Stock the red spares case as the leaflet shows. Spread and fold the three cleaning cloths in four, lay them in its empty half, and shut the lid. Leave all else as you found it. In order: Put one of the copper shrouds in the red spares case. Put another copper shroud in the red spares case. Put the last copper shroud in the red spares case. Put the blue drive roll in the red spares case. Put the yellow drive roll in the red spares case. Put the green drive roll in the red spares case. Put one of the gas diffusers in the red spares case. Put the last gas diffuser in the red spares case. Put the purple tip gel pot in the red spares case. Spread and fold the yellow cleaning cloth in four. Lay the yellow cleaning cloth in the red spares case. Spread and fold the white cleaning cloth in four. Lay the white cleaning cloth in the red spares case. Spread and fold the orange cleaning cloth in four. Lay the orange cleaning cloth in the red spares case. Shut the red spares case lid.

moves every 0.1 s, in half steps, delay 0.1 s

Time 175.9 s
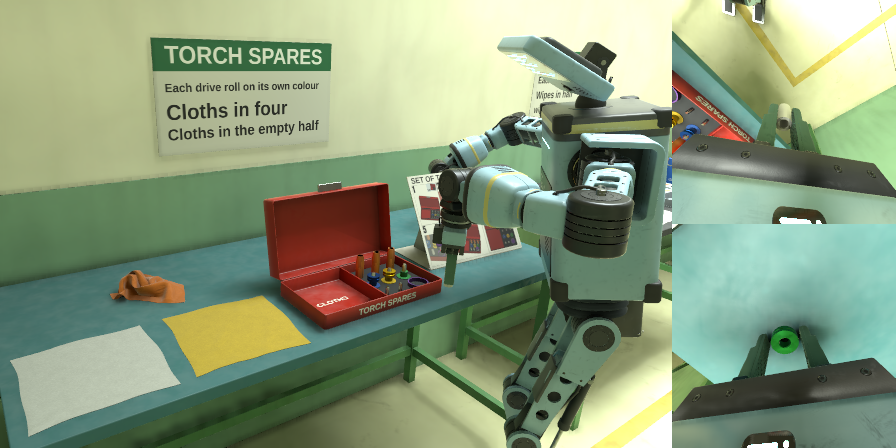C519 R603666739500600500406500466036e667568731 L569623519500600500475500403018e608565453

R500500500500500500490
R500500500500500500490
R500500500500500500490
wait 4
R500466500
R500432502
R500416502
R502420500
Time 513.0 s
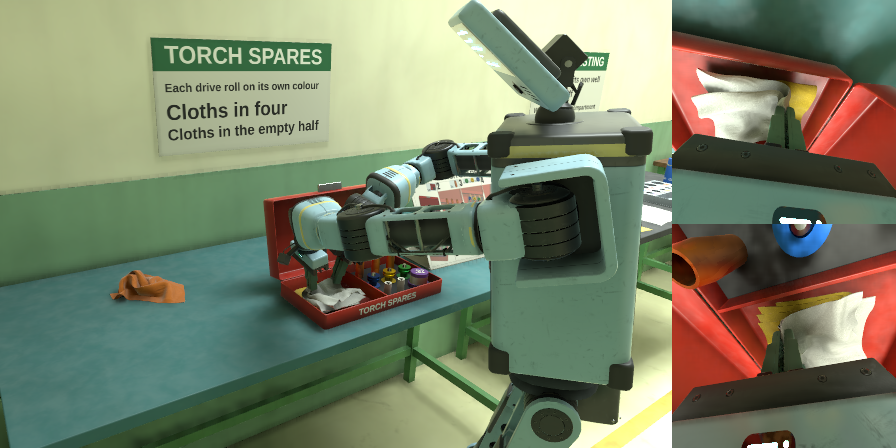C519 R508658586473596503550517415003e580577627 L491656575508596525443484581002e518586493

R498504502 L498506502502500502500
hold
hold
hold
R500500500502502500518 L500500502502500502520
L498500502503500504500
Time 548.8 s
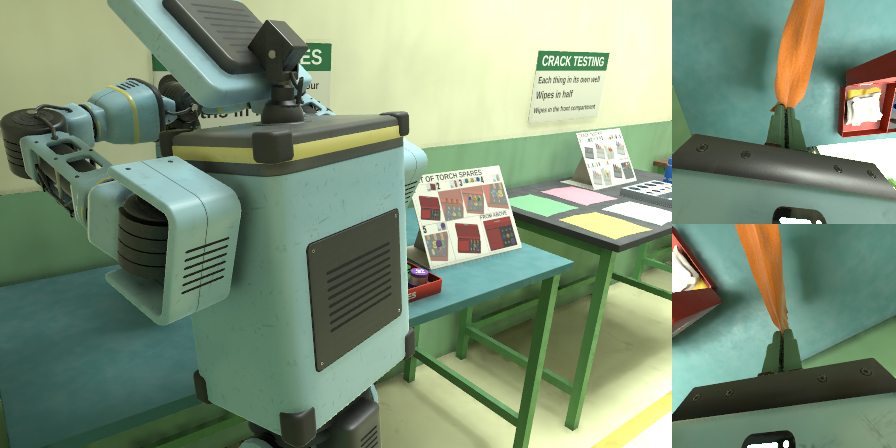C519 R403588596506598481404500471002e473537583 L419586544494598520595500530002e379544470

hold
hold
hold
hold
hold
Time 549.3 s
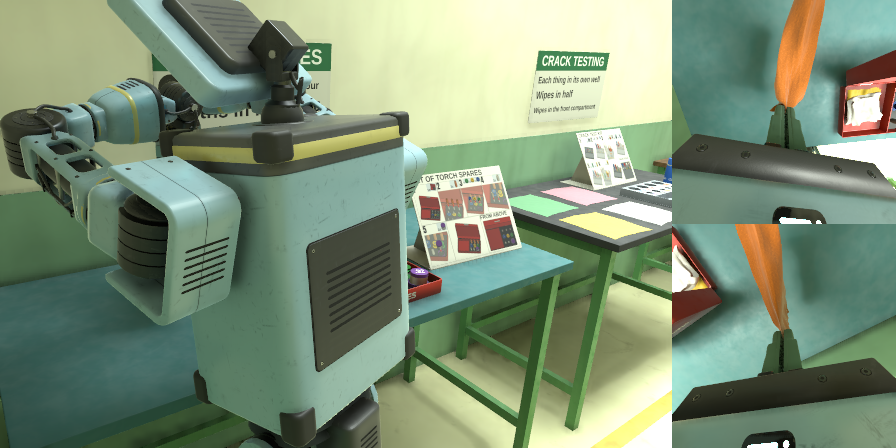C519 R403588596506598481404500471002e473537583 L419586544494598520595500530002e379544470

hold
hold
hold
hold
hold
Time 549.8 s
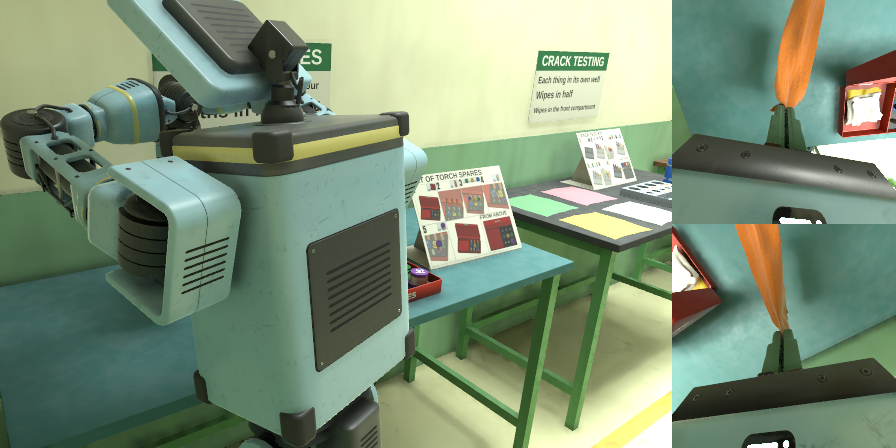C519 R403588596506598481404500471002e473537583 L419586544494598520595500530002e379544470

hold
B497498507
B491492522
B483485540
B478480553
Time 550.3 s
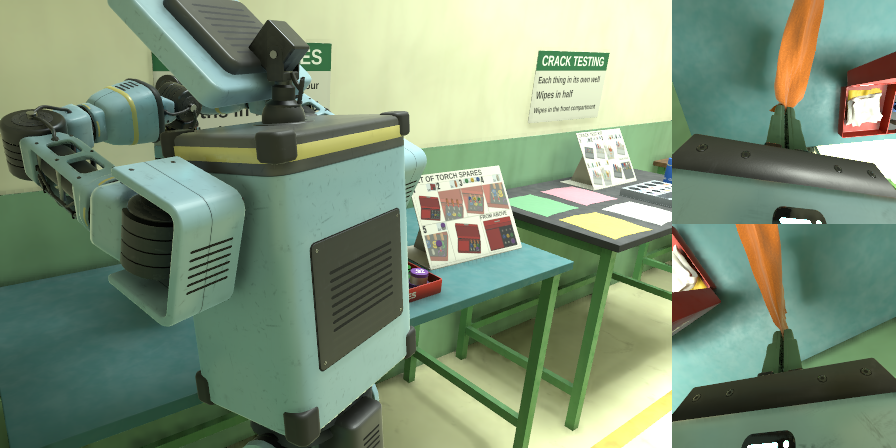C519 R401588594507598482405501468002e472537583 L418586543494598520595500532002e381544468

B475478559
B477479556
B482483545
B489490527
R494502501 B496496512
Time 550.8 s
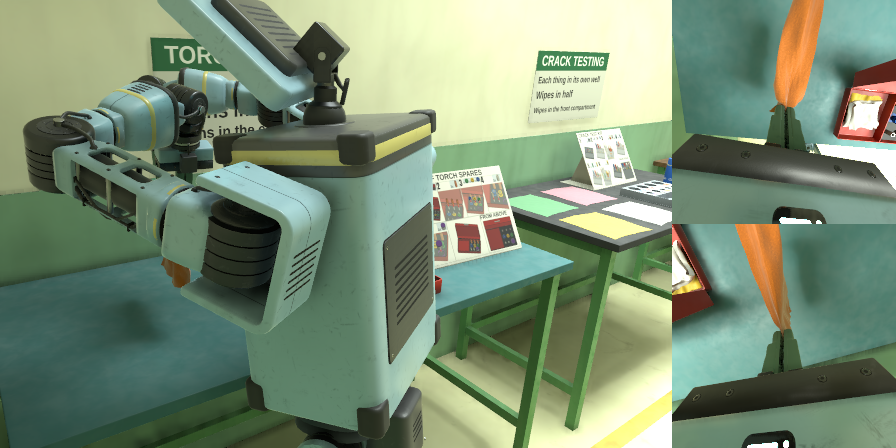C519 R395588577510598483413500450002e466537581 L422586531489598518587500550002e399544450

B498500512
B496500526
B492499544
B489497557
B488497565
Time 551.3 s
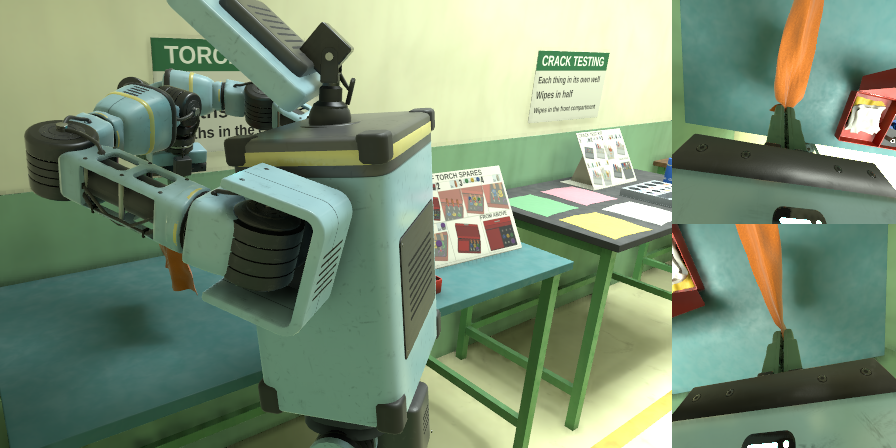C519 R388588567512598484418501442002e459537577 L419586523488598517581500558002e405544441

B487497569
L498500500 B488497568
B489497563
B490497553
B492498540
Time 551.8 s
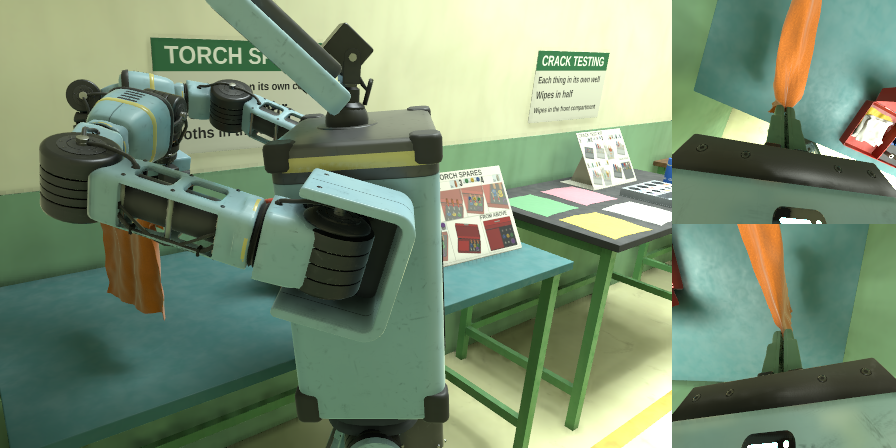C519 R375588535515598488435501424002e441537562 L416586500484598514565500576002e422544417

B496499524
hold
hold
hold
hold
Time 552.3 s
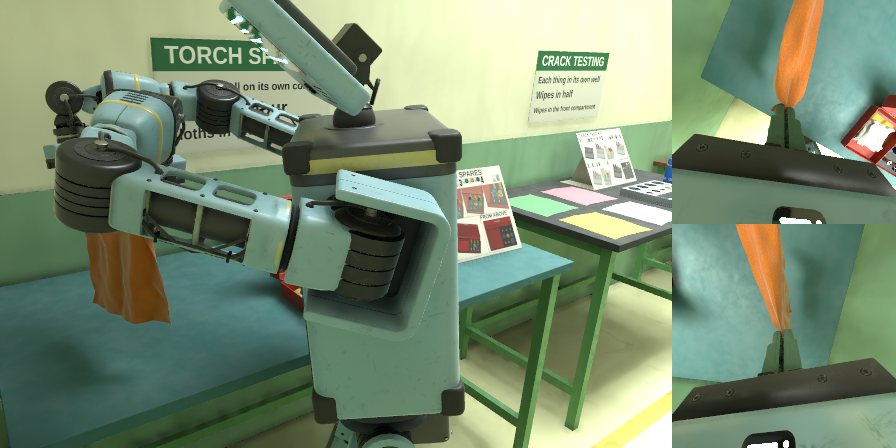C519 R372588525516598489441501419002e436537557 L416586493483598512558500581002e429544411

hold
hold
hold
hold
hold
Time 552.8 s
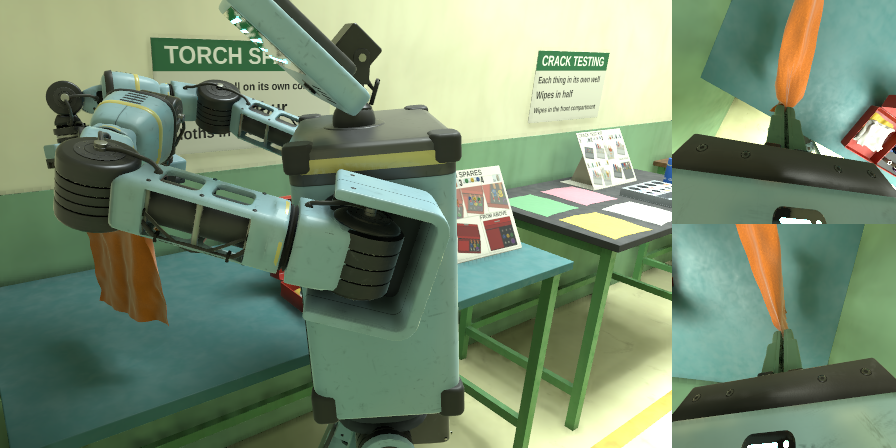C519 R372588525516598489441500419002e436537557 L416586493483598512558500581002e429544411

hold
hold
hold
hold
hold
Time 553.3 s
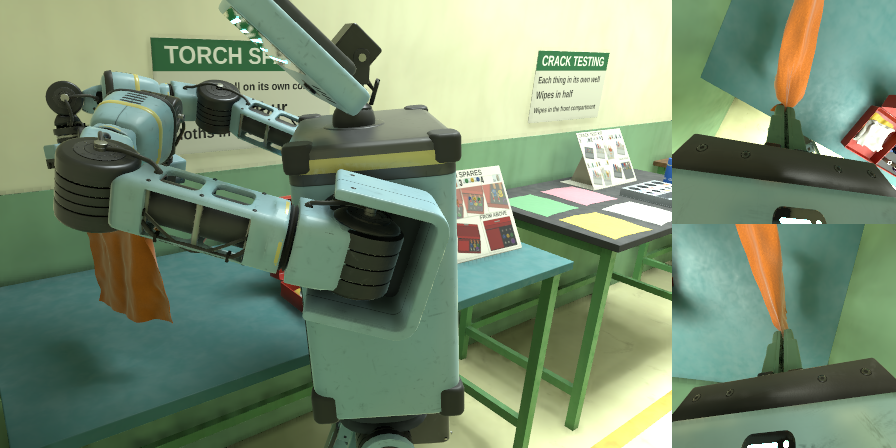C519 R372588525516598489441500419002e436537557 L416586493483598512558500581002e429544411

hold
hold
hold
hold
hold
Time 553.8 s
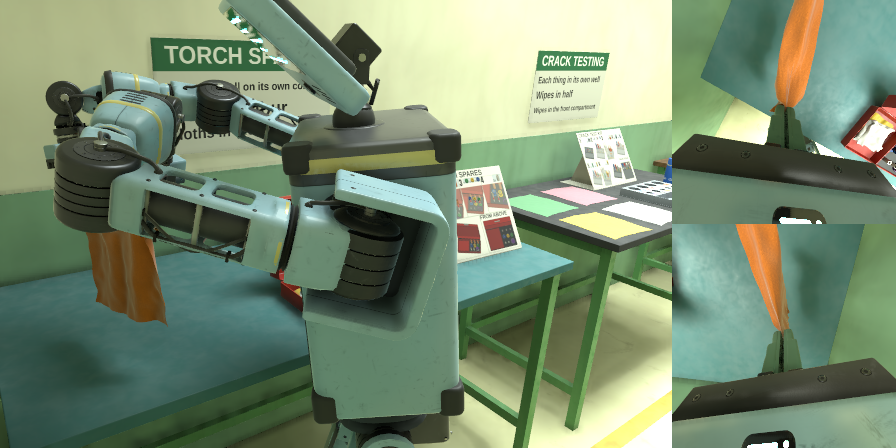C519 R372588525516598489441500419002e436537557 L416586493483598512558500581002e429544411

hold
hold
hold
hold
hold
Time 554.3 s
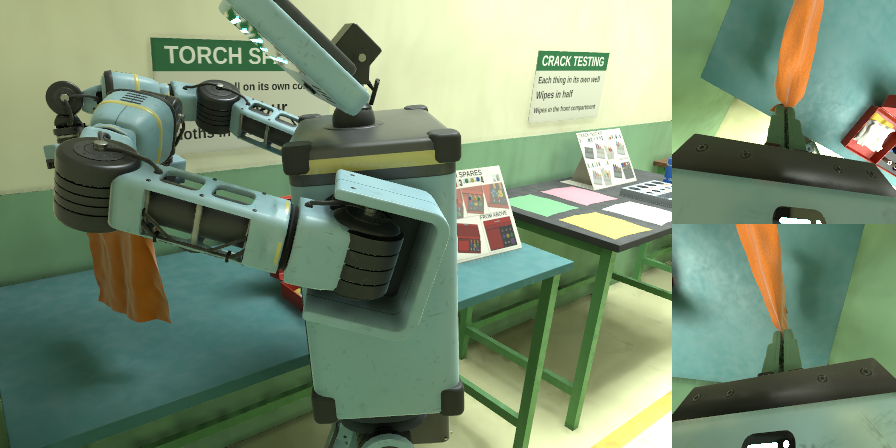C519 R372588525516598489441500419002e436537557 L416586493483598512558500581002e429544411

hold
hold
hold
hold
hold
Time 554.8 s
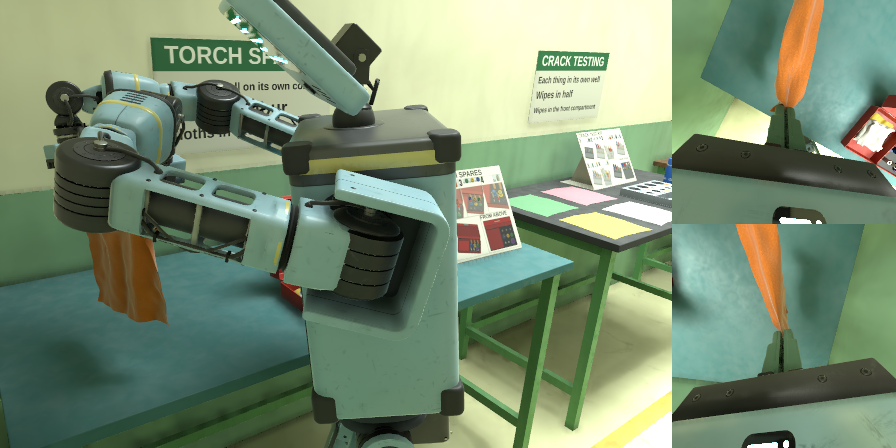C519 R372588525516598489441500419002e436537557 L416586493483598512558500581002e429544411

hold
hold
hold
R493512478497502503500 L491512477498502501500
R486524456496502509500 L482526453493502504500
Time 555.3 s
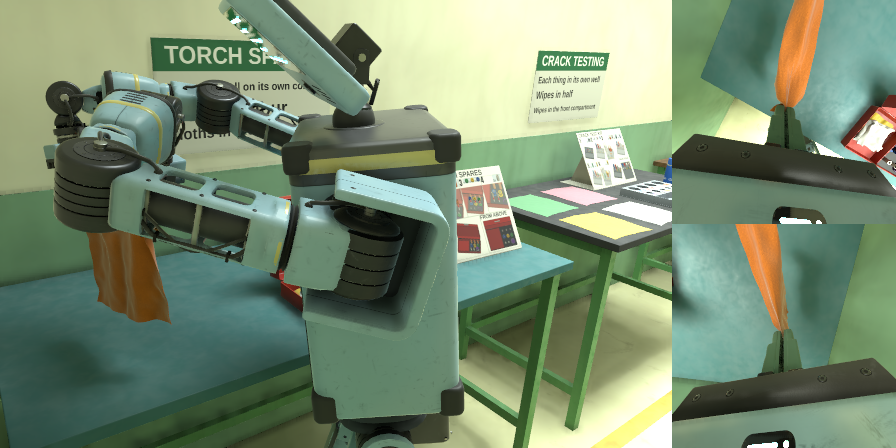C519 R372588525516598489441500419002e436537557 L416586493483598512559500581002e429544411

R482530444496502509500 L477532441491502504500
R482526446494502509500 L477530441491504504500
R482528446494504509500 L478530444493504504500
R483528449494504509500 L480530446492502506500
R483528449494502509500 L478528444490502506500
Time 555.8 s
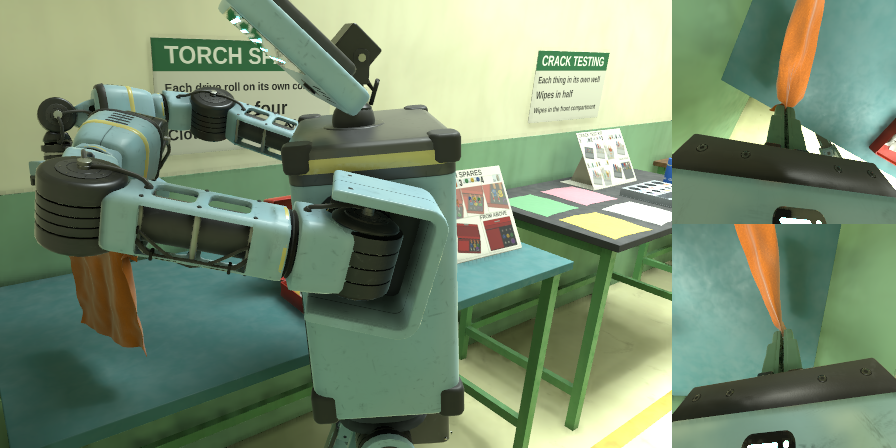C519 R367596510507598484439491421002e434540552 L410595478479598506561508579002e429547400

R481528448496502509500 L478530444491502504500
R482530446496504509500 L478530444493502504500
R485530451494504509500 L481532448493502504500
R494530474 L490532471493502504500
R503534497497500503500 L501534496
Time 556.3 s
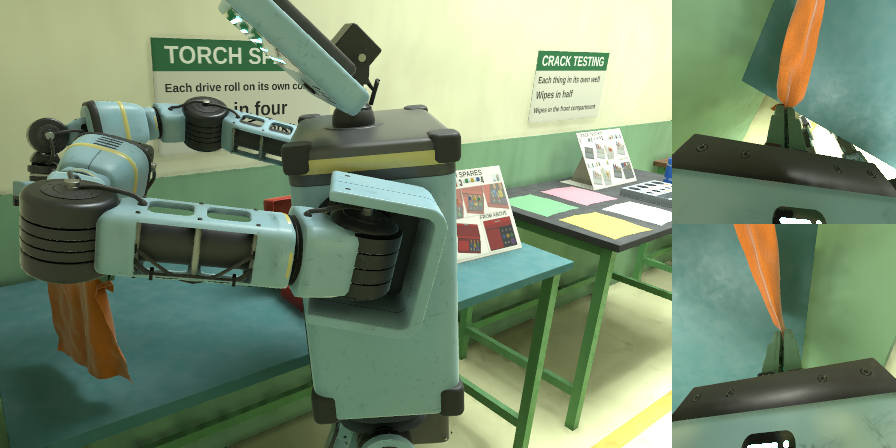C519 R363603498499598480438484423002e431545546 L405602464475597500562516577002e430551389

R506536510 L506536510498500501500
R505536512498500501500e501508521 L507536512
R511530515498500500500e505504524 L513530515498500500500
R516522520e507500532 L516522520
R519516525498500500500e508500535 L519516525
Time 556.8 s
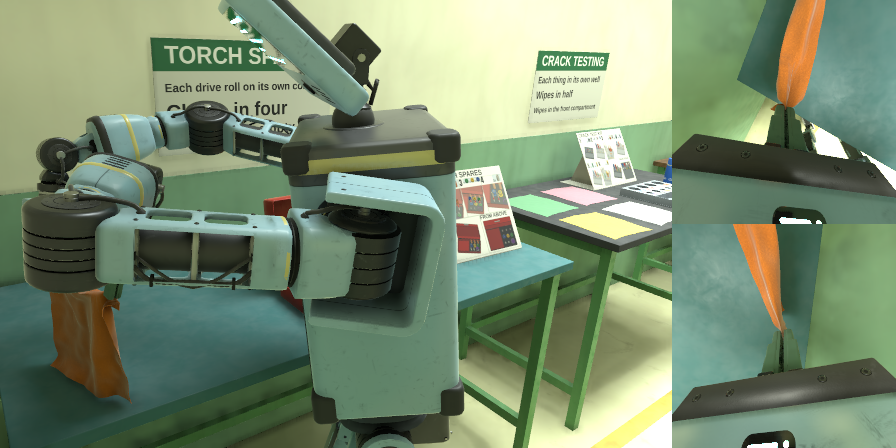C519 R365613500498597478438481424002e431548551 L406612466474596497562519576002e429555391

R520522527499500498500 L522522528
R527520535499500498500 L527520535498500500500
R535526543499498498500 L535524543499498498500
R538524548497498497500 L538524548499498498500
R538524548 L538526548499500498500
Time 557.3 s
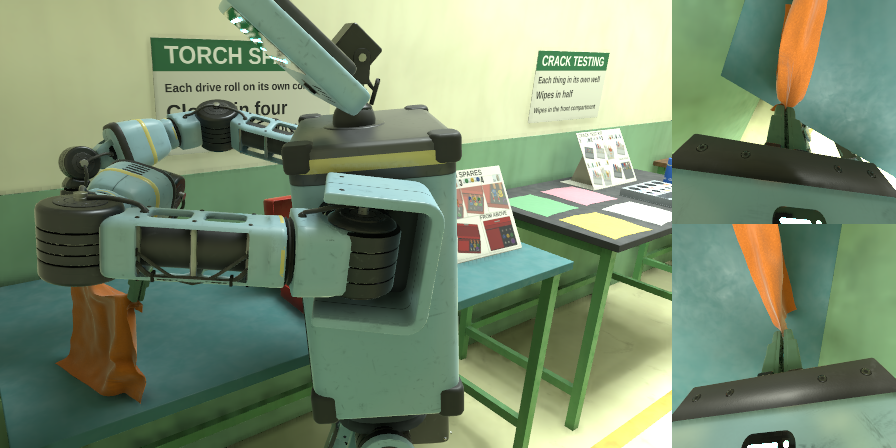C519 R373619509500597476438481424002e435548563 L414617475475597496562519576002e427557400

R535530543499500496500 L537532546499500498500
R532536540 L534536541499500496500
R532538540501500496500 L532538538
R532538540 L532538540500500498500
R532538540499498498500e518508535 L533538543501500496500
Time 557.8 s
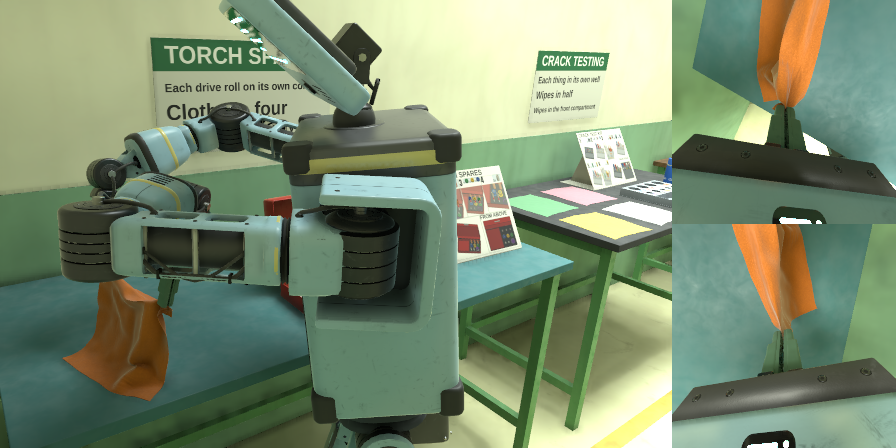C519 R382627520503597475438482424002e440551576 L423627487478597494562519576002e427563413

R532540540499498496500 L534538541
R528540537 L531540536500498498500
R525540533500500498500 L525540533500498498500
R526542531 L526542531
R526542531499500498500 L526542531500500498500
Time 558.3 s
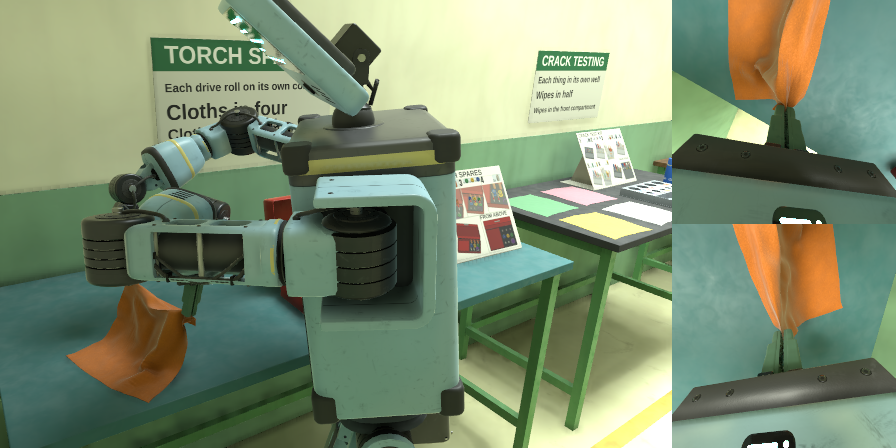C519 R390638530505597475438484423002e445554584 L431638497481598494562517577002e428570424

R525542533499500496500 L525542533501500496500
R524540530 L524538530
R512524517 L516524518
R504508507
R500500500
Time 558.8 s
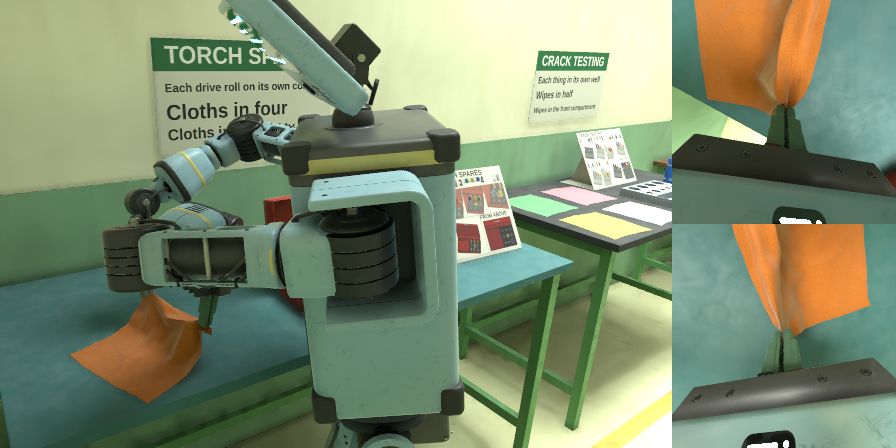C519 R396647537507596474438484423002e449559589 L437646504482598494562516577002e431577433

hold
hold
hold
R508518510 L510518511499500498500
R516538520500500498500 L517538523
R520548527501500496500 L522548528499500498500
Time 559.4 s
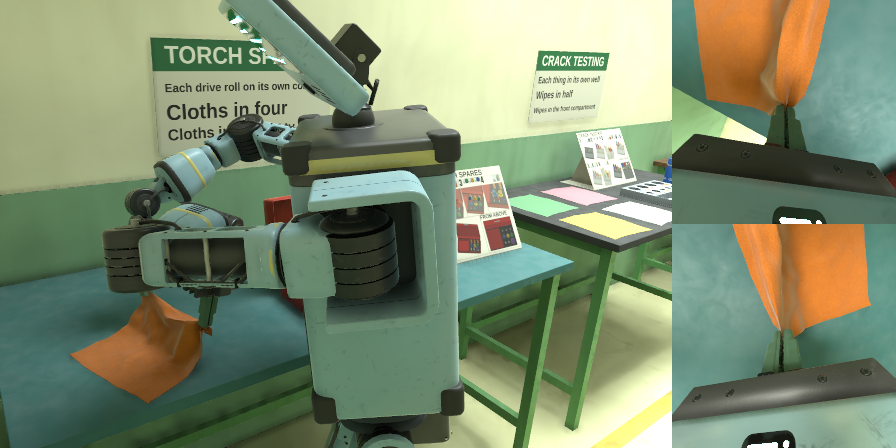C519 R396647537507596475438484423002e449560590 L437646504482598495562515577002e432578434

R519544525 L521544525500500498500
R514538520502500499500e502510500 L514536518
R509530512 L510530511502500499500
R506524508502498499500 L508526508503500497500
R508528508 L508526508
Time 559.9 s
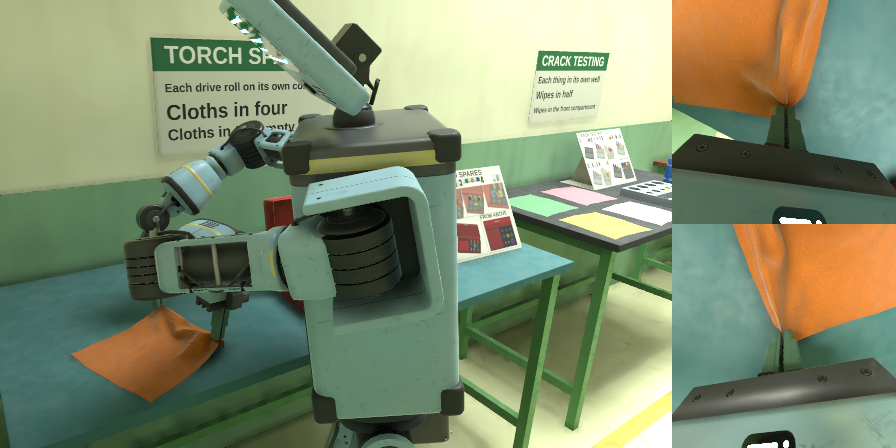C519 R400659543509597476437487423002e450564591 L442658510484599494562515577002e436584440

R504516507500500498500 L504514507
L501504502
hold
hold
hold
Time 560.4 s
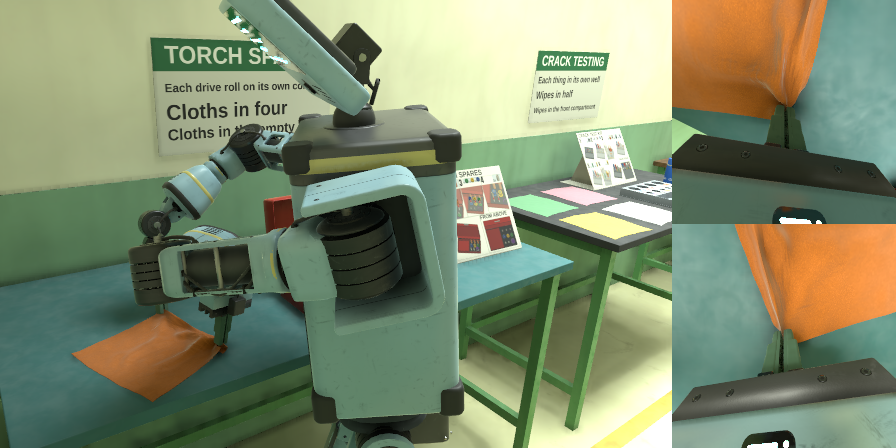C519 R402663545511597476438488423002e450566591 L443662511486599495562513577002e437587441

hold
R502486500510500494500 L500486500512502493500
R502472500521500489500 L500472502524502487500
R500464498528500486500e476482472 L498464500528500484500
R502468500528500484500e476488470 L500468500526500484500
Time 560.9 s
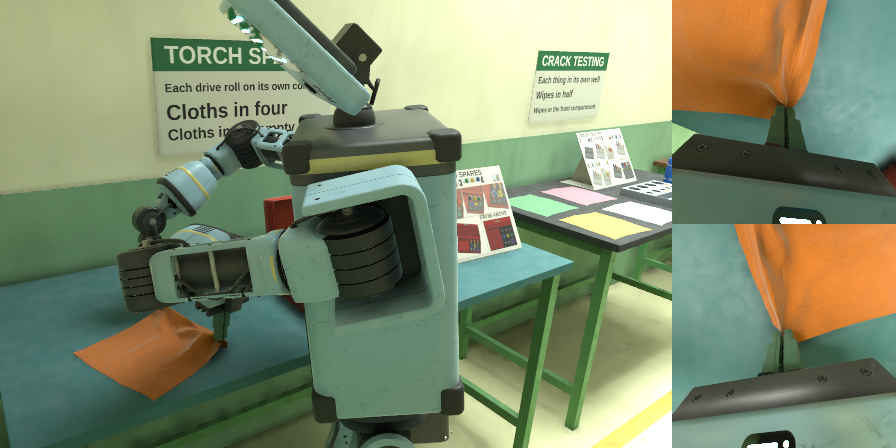C519 R402659545516598486437499422002e448564588 L443658511492599506563500577002e435586436

R501480502524500485500 L500480502524500485500
R500492502520500484500 L501494502522500485500
R500502500520500484500 L500502500520500484500
R500502498520500484500 L499502498518500484500
R500502498520500484500 L500502498518500484500
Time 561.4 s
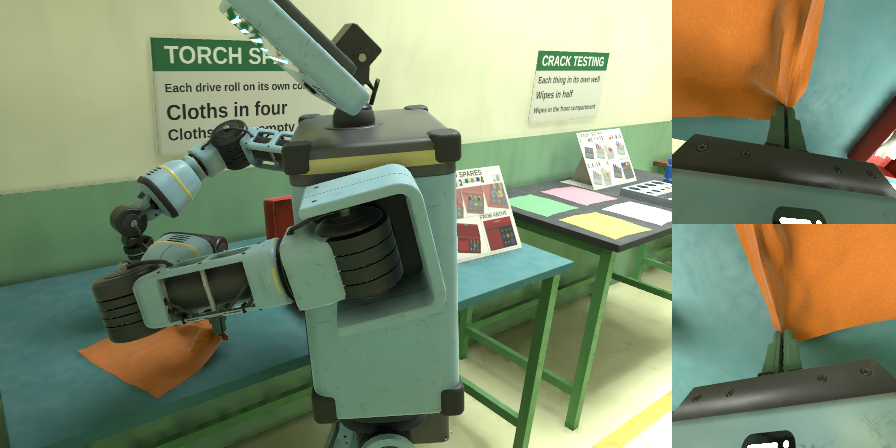C519 R402655545530595507439525425002e441562579 L443654512507596527561475575002e432590422

R500502500518500486500 L500504500518500486500e502516466
R499508498511500490500e489524477 L499508498512500491500
R497514497e496528491 L497514495
R497520497 L497520495
R495518495500500502500 L495518495
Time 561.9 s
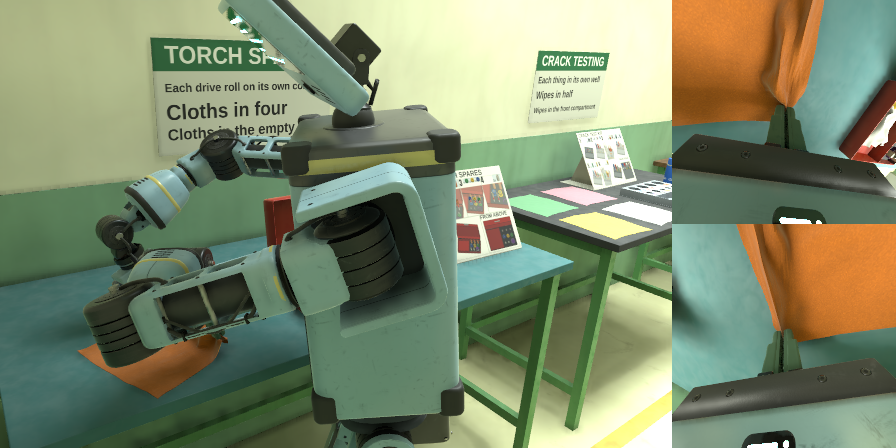C519 R402657545539591517442538428002e437567570 L443656511515592537558462572002e433594415

R496518493497500503500 L495516495497500503500
R494516492495500505500 L494514492495500505500
R493514494492500506500 L493514494492500506500
R495512495492500506500 L493514494492500506500
R497508495
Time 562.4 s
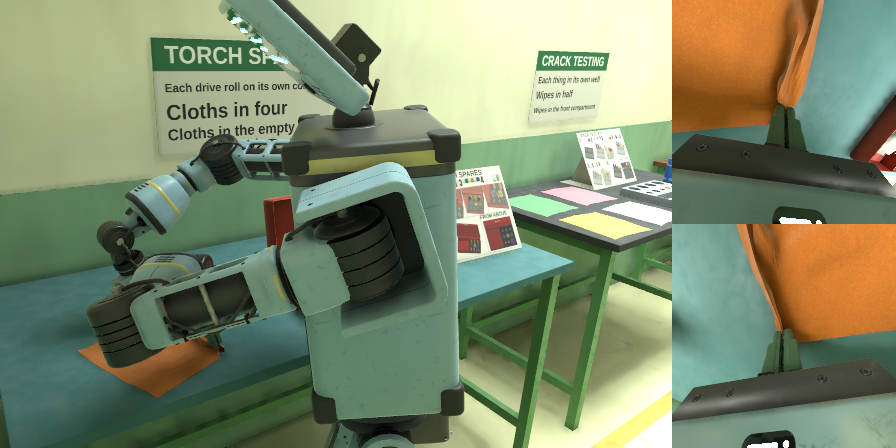C519 R400662543535593513441533427002e437570570 L441660509512593534560466573002e433595415

R499502498 L499502498
hold
hold
R500500500
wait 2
R500504500490500508500 L500504500490498508500
R500508500480502516500 L502506500480498516500
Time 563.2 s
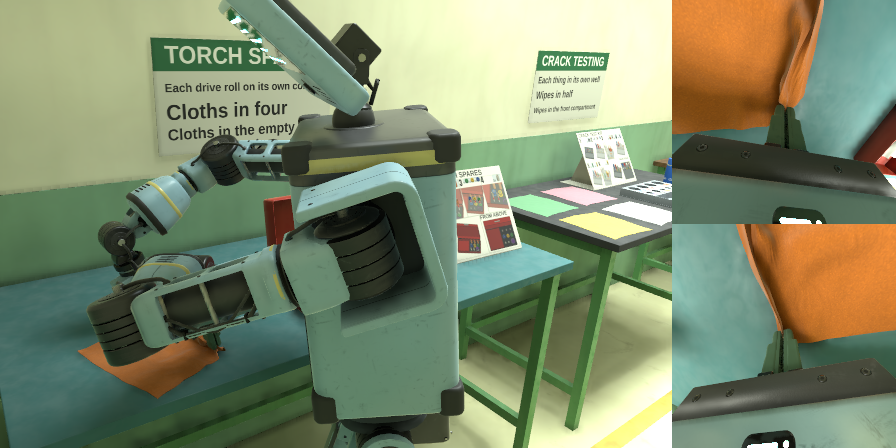C519 R400662542534593512440531426002e437570570 L441661509510594532560468573002e433595416

R500508502477502519500 L503506503475500519500
R500508502477500519500 L501506502475500519500
R500508500477500519500 L500508500477500519500
R500506498477500517500 L500506500479500518500
R500504500 L502504500485500511500
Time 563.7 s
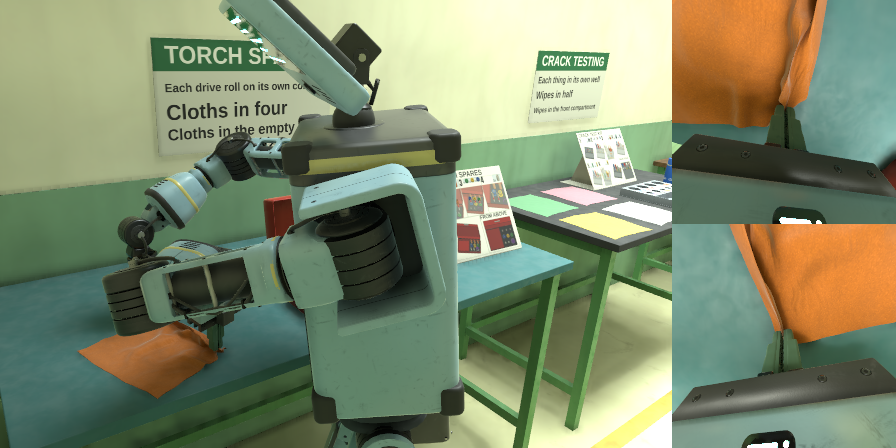C519 R400664542520598495437509423002e444570583 L441663509496599514563491577002e434590428

R500502502495500503500
hold
L499502498
hold
hold
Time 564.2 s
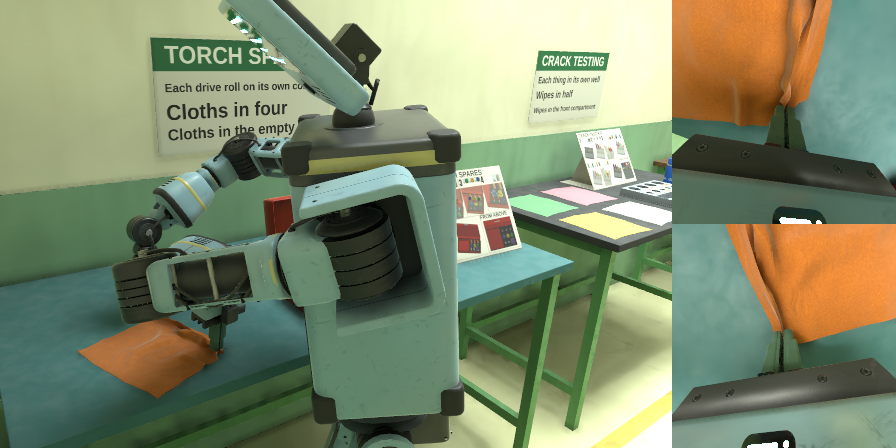C519 R400665542514598486437498423002e447571586 L441664509489599506563502578002e435589433

R500502500
L500504500
R500504500
hold
hold
R500504500
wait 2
R503502503500500500539 L503504503500500500540
R508502508 L508504508
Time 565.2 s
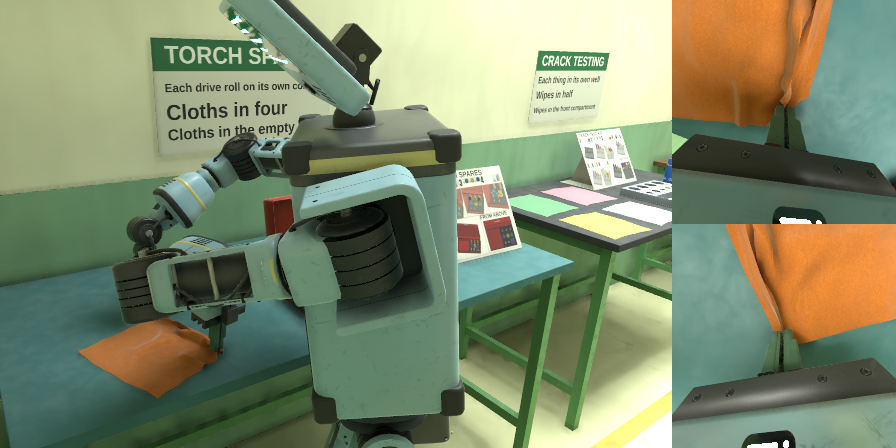C519 R400665542514598487437498423002e447571586 L441664509489599506563502578002e435589433

R511504515 L511502513
R512504517 L511500515
R513504515 L510500517
R513504515 L513500515
R513504515 L511500513
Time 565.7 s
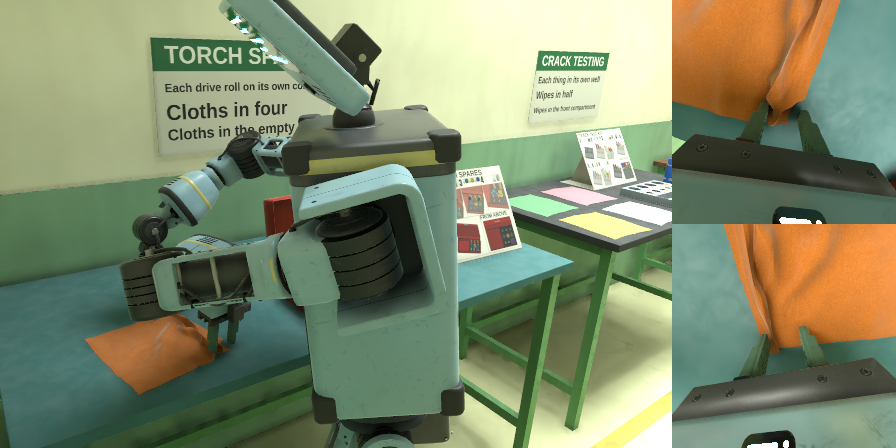C519 R402665545514598487437498423041e449570589 L444664512489599505563503578042e436590436

R509504512 L507502512
R506504508
L501502502
L500502500
hold
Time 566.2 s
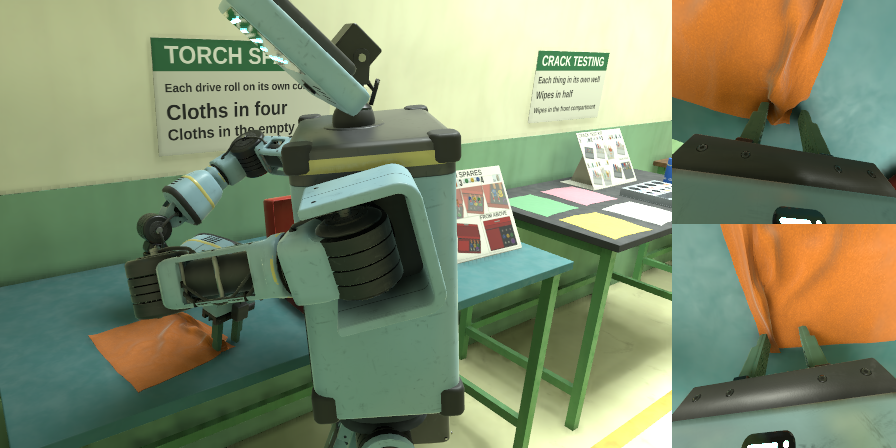C519 R404665547514598487437498423041e451570591 L446665514489599505563502578042e437590438

hold
L500472500499502496500
L499448498496506491500
L492458480493512488500
R502504500500500498500 L488486462492514484500
R502504500 L490514471493508488500
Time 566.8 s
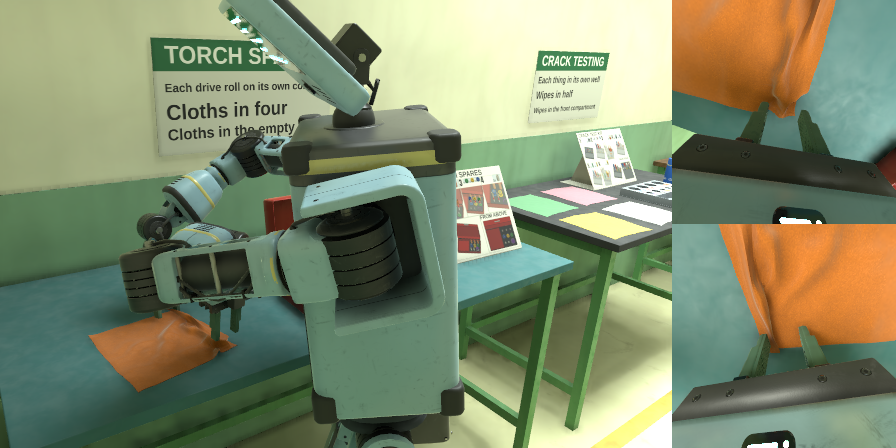C519 R404665547514598487437498423041e451570591 L445658514494600504565501576042e435587437

L496532489
R501504502500500498500 L502534500
L500526502
L500514500
hold
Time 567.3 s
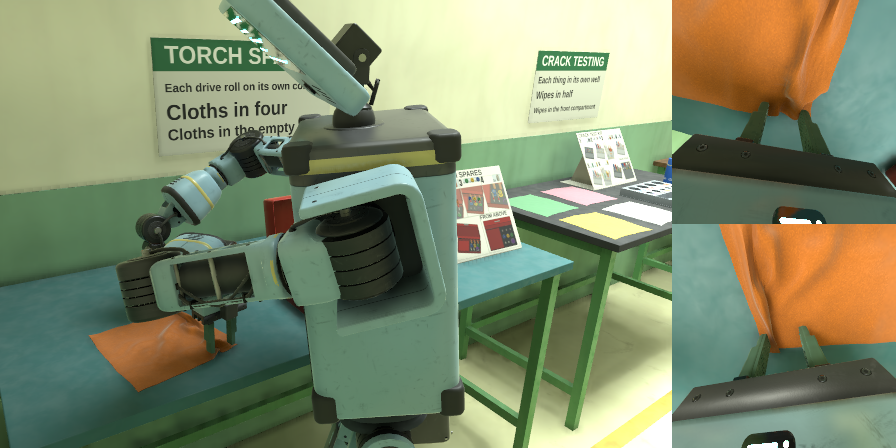C519 R404665548515598487437500423041e450570590 L444663509500600500569500572042e435590435

hold
R502504500 L500502500
R502506500 L500504500
L500506500
R502506500 L500506502
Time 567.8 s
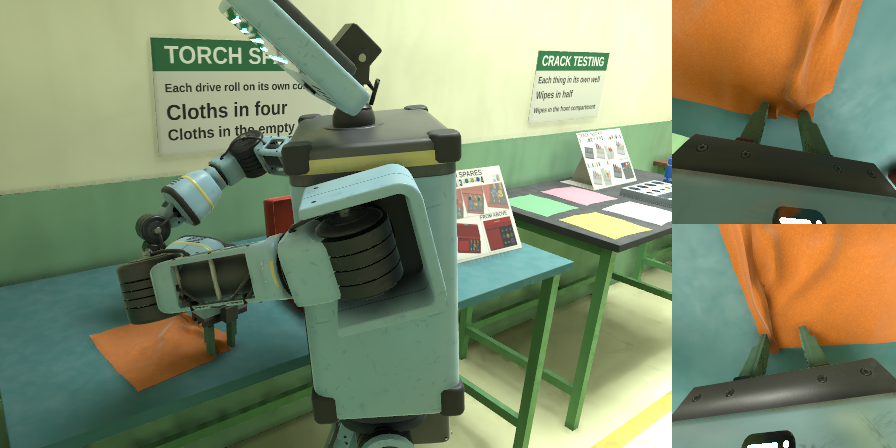C519 R404665548515598487437500423041e450570590 L444664509500600500569500572042e436590435

R502508500500500500500 L500506502
L500506500
L500506500
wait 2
R503506503500500500540 L502506499500500500520
R507506506 L507506497
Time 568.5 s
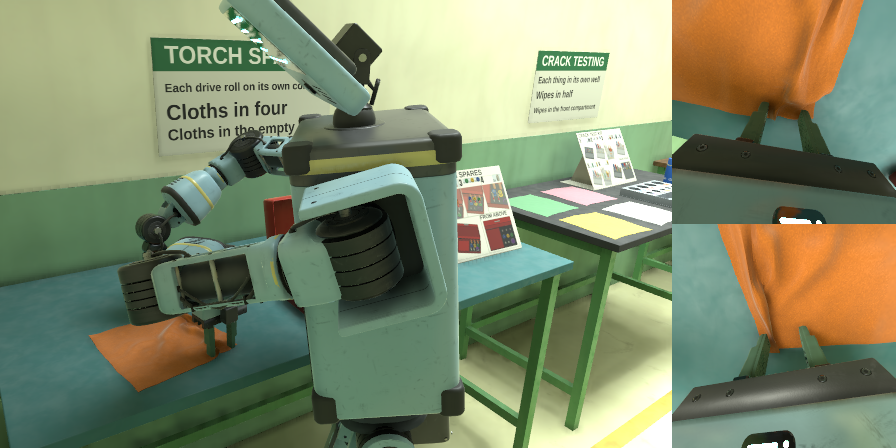C519 R404665548515598488437500423041e450570590 L444665509500600501569499572042e436591435

R510506509 L511506496
R512506511 L513506497
R512506511 L515506495
R510506511 L515506495
R508506508 L511506496
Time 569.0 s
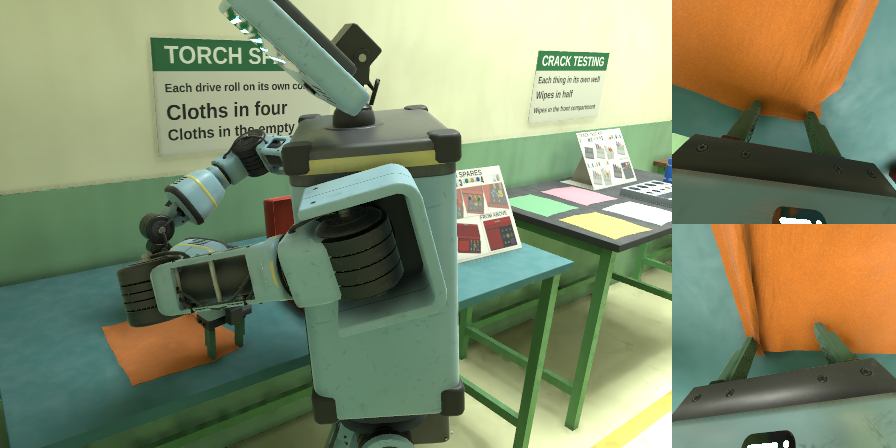C519 R406665549515598488437500423081e452570592 L447665508500600501569499572062e436591434

L507506497
hold
hold
R501476504 L502476499
R501450504 L502450499
R500456500 L500456500
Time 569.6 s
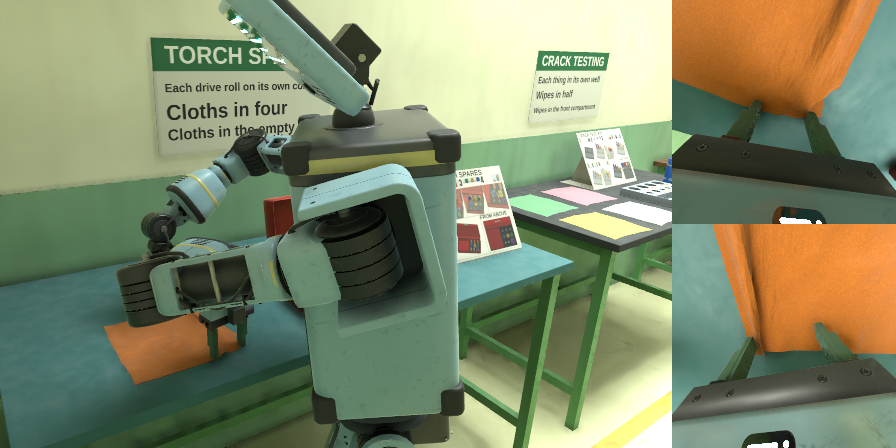C519 R407664550515598488437501423081e453569593 L448664508500600501569499572062e435590434

R502484499
hold
L498500500
R498498500500502500494 L494496499500502500494
R487486493500514500500 L472482481505510505500
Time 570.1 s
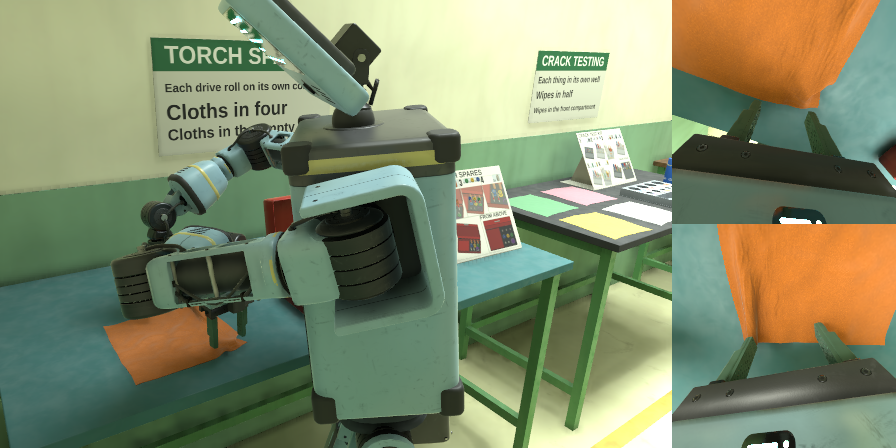C519 R407658550515598488437500423081e454566595 L448658508500600500569500572062e434587434

R474472488500528500494 L447468463512520511494
R469464484502534500500 L436462456514524511494
R471466485502530500494 L440464457512522511500
R484480490500518500500 L463476475506514508494
R495494497500508500494 L487492493
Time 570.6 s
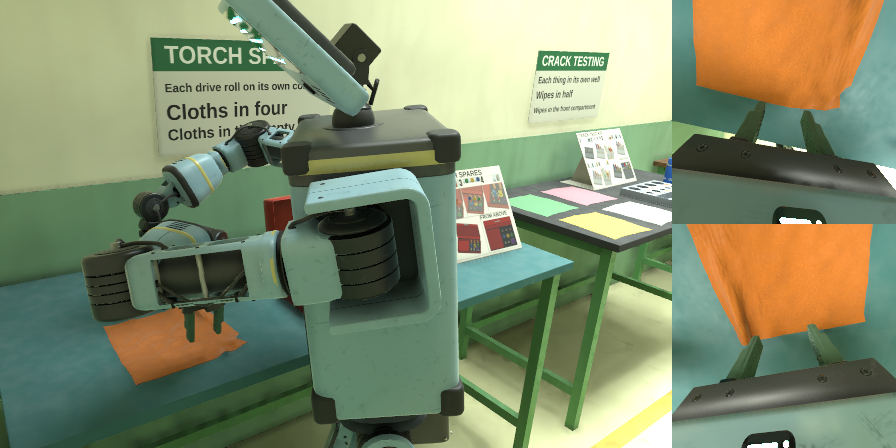C519 R401651547511598486421500439063e453564593 L436650499493599510580500560050e429581419

L500500500500500500496
R500500502500500502494 L502502500
hold
R500500500500498500494
hold
